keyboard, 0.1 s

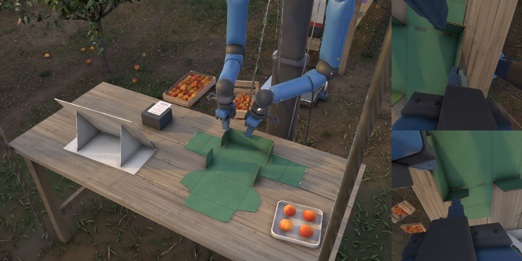R 106 1010 1327, 4 100 7, -54 8 -84, 0. L 211 1046 1315, -23 97 12, 51 1 86, 3. Base. Camera 1120, -2 61 79, 100 3 0

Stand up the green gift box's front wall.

R> a4 r1 s7 k1 z40 L> a1 f1 x3
